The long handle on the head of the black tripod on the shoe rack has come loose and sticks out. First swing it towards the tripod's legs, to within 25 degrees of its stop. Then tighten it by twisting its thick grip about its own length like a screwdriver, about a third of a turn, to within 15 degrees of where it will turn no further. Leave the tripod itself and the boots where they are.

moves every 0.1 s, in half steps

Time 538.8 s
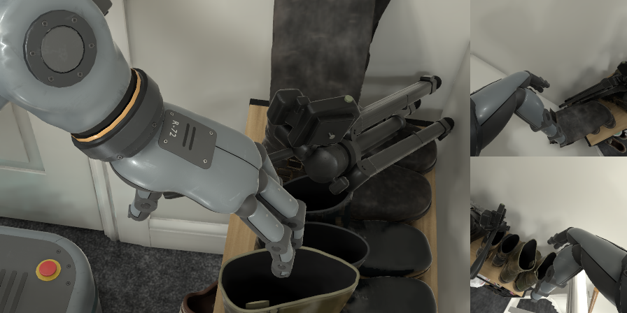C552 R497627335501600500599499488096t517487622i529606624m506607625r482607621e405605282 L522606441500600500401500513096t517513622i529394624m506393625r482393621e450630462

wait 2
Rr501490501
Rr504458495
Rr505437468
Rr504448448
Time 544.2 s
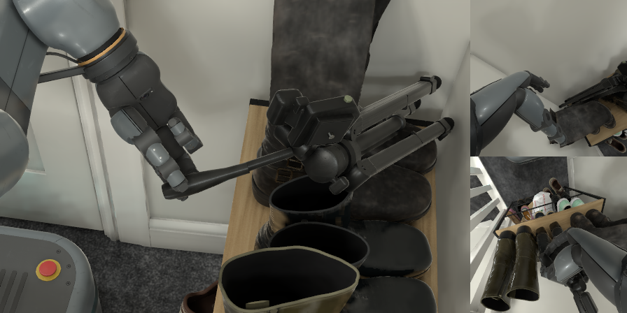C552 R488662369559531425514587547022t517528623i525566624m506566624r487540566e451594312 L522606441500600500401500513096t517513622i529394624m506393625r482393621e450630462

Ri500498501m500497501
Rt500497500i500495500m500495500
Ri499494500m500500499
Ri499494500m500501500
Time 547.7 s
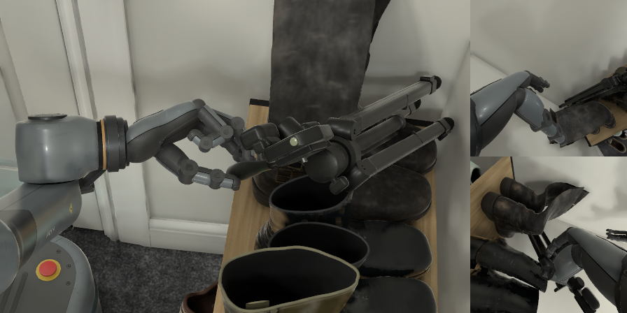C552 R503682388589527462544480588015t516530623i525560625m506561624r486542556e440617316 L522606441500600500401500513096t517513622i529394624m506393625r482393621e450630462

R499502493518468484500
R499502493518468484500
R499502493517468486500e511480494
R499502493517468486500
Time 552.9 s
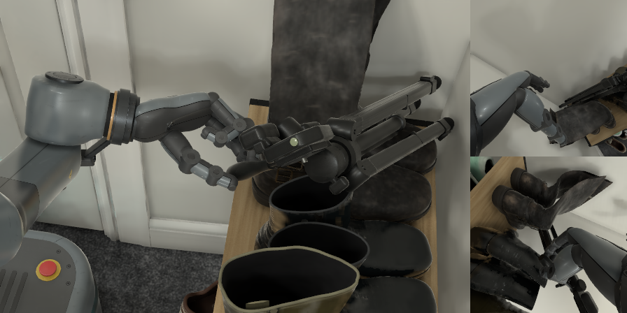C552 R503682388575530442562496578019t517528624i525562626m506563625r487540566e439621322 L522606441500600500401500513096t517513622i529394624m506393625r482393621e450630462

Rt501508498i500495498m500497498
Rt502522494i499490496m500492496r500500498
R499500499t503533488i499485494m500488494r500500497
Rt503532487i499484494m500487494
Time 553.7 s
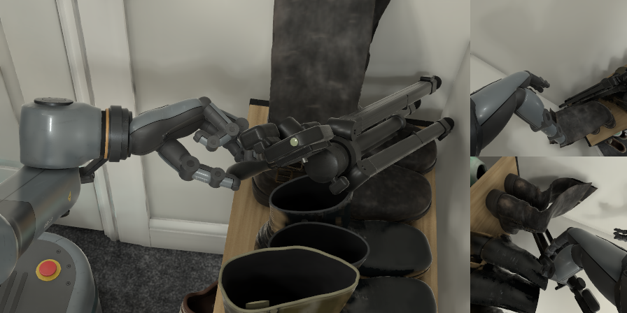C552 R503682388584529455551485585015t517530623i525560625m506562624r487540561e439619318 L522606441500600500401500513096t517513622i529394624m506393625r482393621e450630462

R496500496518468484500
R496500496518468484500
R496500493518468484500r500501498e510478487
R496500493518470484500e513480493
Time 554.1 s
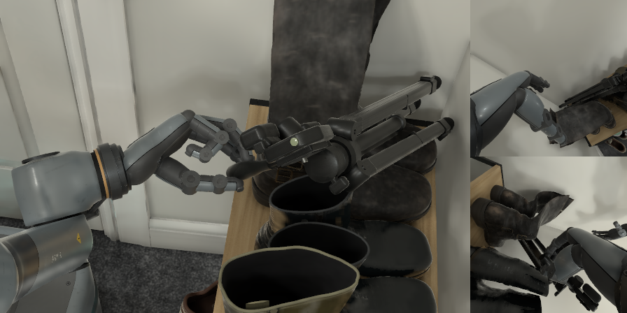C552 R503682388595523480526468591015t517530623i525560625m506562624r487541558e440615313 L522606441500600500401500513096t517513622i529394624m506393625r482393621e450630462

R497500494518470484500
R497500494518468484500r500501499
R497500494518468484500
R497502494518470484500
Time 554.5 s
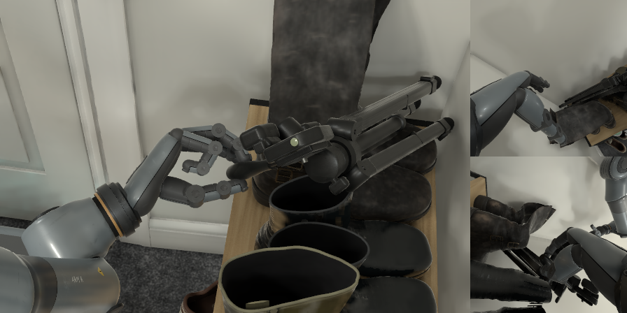C552 R503682387599512506501454589015t517530623i525560625m506562624r487542557e442613314 L522606441500600500401500513096t517513622i529394624m506393625r482393621e450630462

R497502494518470484500
R497502494517470486500
R497500494514474489500
R499500496513480490500
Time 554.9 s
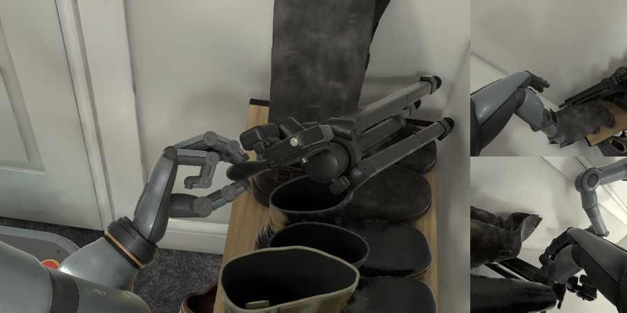C552 R503682387596501527478445581015t517530623i525560625m506562624r487542557e443615319 L522606441500600500401500513096t517513622i529394624m506393625r482393621e450630462

R497500497510486493500
R497498497506490494500
R497498500504494496500
R497498500
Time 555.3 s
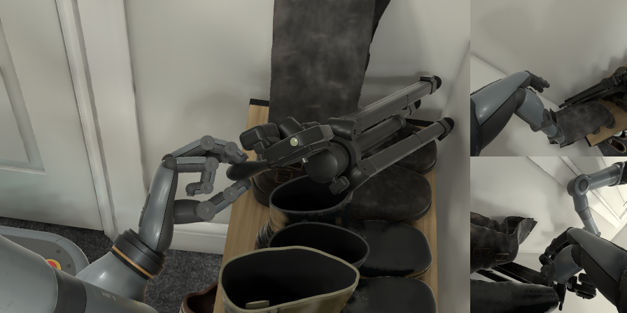C552 R503683387594496533471443577015t516531623i525561625m506563625r487542557e442618322 L522606441500600500401500513096t517513622i529394624m506393625r482393621e450630462

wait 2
Rt503521493i499487496m500488495
Rt501506499i500496499m500496499
Rt500499500i500501500m500501500
Rt500499500
Rt500499499i500502499m500502499
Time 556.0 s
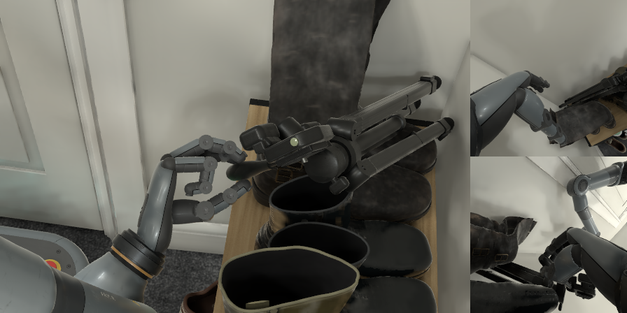C552 R502682387594496533471442576019t516528624i525563625m506564625r487542557e442618322 L522606441500600500401500513096t517513622i529394624m506393625r482393621e450630462

R500498500t500499500i500502500m500503500
Rt500496500i501508500m500505500r500499502
Rt500496500i501506500m500504500r500499505
Rr500498506
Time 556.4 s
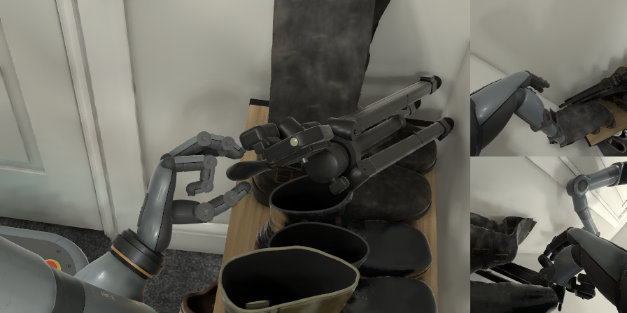C552 R502682387594496533471442576028t516524623i526569625m506569625r487541560e442618322 L522606441500600500401500513096t517513622i529394624m506393625r482393621e450630462

Rt501500500i500500499r500499506
R499500499t501498501i500502500m500503500r500500505
R494500497t501493500i501508500m500508499r500500503
R486498494t500487500i501513500m500513499r500500502
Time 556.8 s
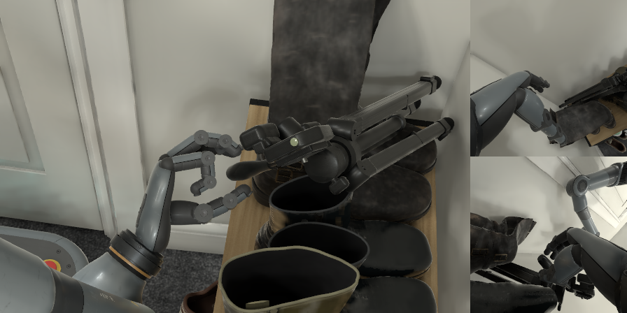C552 R502682387594496533471443576034t517522624i526572625m506572625r487540566e442618321 L522606441500600500401500513096t517513622i529394624m506393625r482393621e450630462

R473494493i501511500m500511500
R460490492
R446480494
R439468496e492476455
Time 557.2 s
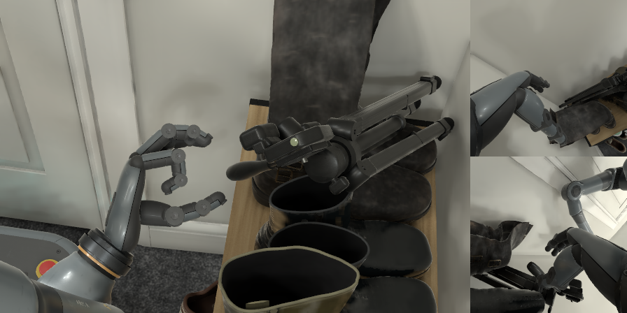C552 R492679385594496533471443577055t517511623i527582625m506583625r487540567e442615316 L522606441500600500401500513096t517513622i529394624m506393625r482393621e450630462

R439460501e490472453
R443458503
R455460506
R467468504
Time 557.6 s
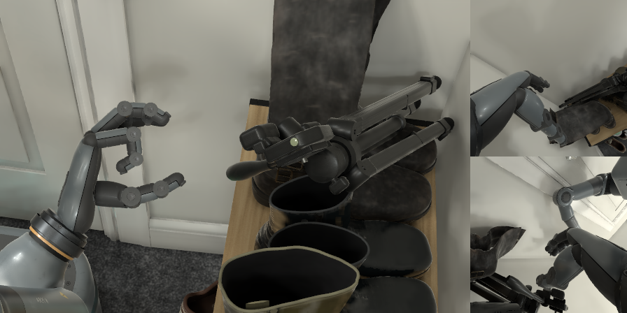C552 R481670386594496533471443577056t517511623i527582625m506583625r487540567e440609307 L522606441500600500401500513096t517513622i529394624m506393625r482393621e450630462

R483482503
hold
hold
hold
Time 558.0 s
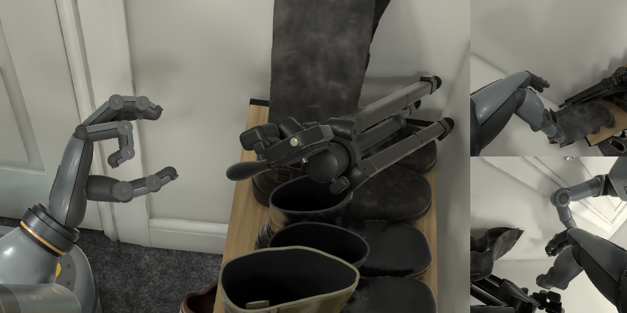C552 R479669386594496533471443576056t517511623i527582625m506583625r487540567e440608306 L522606441500600500401500513096t517513622i529394624m506393625r482393621e450630462

hold
hold
hold
hold
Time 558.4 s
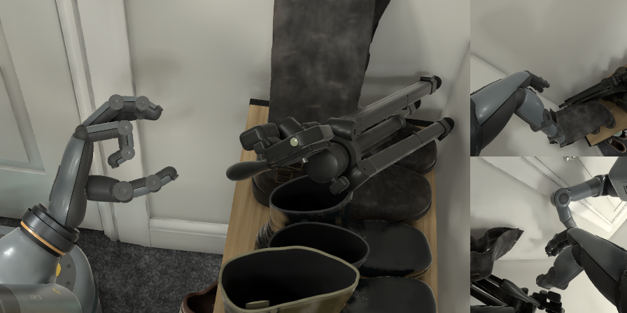C552 R479669386594496533471443576056t517511623i527582625m506583625r487540567e440608306 L522606441500600500401500513096t517513622i529394624m506393625r482393621e450630462

done
